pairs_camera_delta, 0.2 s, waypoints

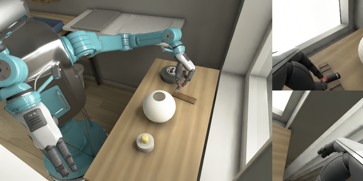R -182 147 447, 9 70 71, 53 57 -62, 96, tips 15 -12 123, 21 106 124, 4 106 125. L 210 -33 826, -15 89 43, -84 -35 42, 2, tips 14 -33 124, 16 -55 126, 6 -44 65. Base. Camera 640, -9 -70 -71

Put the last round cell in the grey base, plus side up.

R: position x=+0 y=+0 z=+0 | L: position x=-4 y=-24 z=-10 rotation rx=+8.1 ry=+1.2 rz=-4.3 grip=-2 thumb thumb_x=+2 thumb_y=-14 thumb_z=-4 index index_x=+2 index_y=+13 index_z=-5 middle middle_x=+0 middle_y=+0 middle_z=-1 | base forward=+0 left=+0 turn_left=+0.0
